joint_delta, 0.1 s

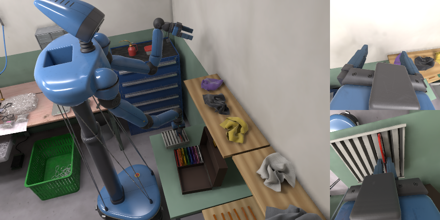R joints -31 25 47 0 -72 -57, 488 33 46, 0 0 -100, 100 -2 0, 14. L joints 13 52 116 31 -102 -7, 676 235 743, 87 -32 -37, -35 -94 0, 94. Torso joints 801. Base. Camera 167 -1257 1463, 13 74 -66, 96 -26 -9

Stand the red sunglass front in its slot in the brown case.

R500501497500502500498 B500500500
